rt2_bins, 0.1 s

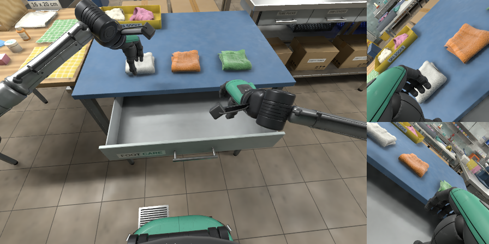R 470 -178 865, 26 1 -96, 96 5 26, 57, tips 15 11 124, 21 83 125, 4 83 125, -13 83 121, -27 85 109. L 632 104 912, 5 -1 -100, -99 16 -5, 55, tips 15 -12 124, 21 -82 125, 4 -82 125, -13 -82 122, -28 -85 109. Base. Head -5 47. Camera 136 -13 1267, 57 -5 -82, -8 -100 1

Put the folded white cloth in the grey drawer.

0 140 121 133 129 132 128 103 128 128 128 128 128 128 128 128 128 128 128 128 128 128 128 133 129 127 128 129 128 108 128 128 128 128 128 128 128 128 128 128 128 128 128 128 128 128 128 128 128 128
